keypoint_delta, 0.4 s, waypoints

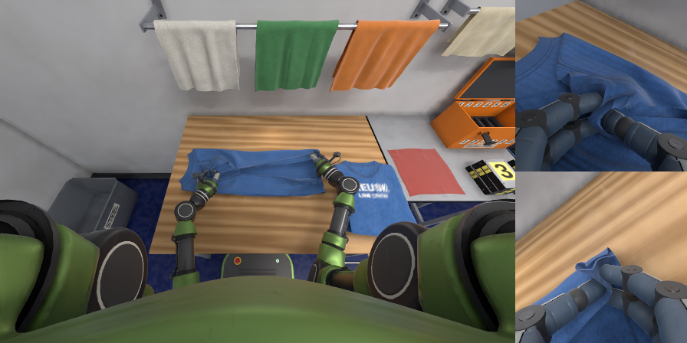R 292 700 491, 0 50 87, 86 44 -25, 0, tips 0 -4 141, 12 7 144, -12 7 144. L -222 694 396, -13 43 89, 94 -24 25, 0, tips 0 4 140, 12 -8 144, -12 -6 144. Base. Head 0 60. Camera 1558, 0 87 50, 100 0 0

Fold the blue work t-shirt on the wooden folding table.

R500497503501502498500503498t500522486i500481490m500480489 L502490504498504498498504498t500478487i500520490m500518490 B500500500
